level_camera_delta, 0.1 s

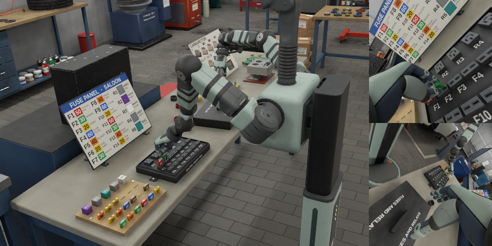R 146 724 1949, 0 100 0, -39 0 -92, 81, tips 13 -10 103, 18 89 104, 3 90 105, -11 90 102. L -140 864 1457, -5 100 3, 92 6 -40, 2, tips 12 -29 104, 21 -43 106, 4 -45 105, -9 -36 47. Base. Camera 920, -3 44 90, 100 6 0

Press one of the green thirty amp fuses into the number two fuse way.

R500500500500500500500 L501509499500500500498t507464478i493520489m499517489r500500501 B500500500
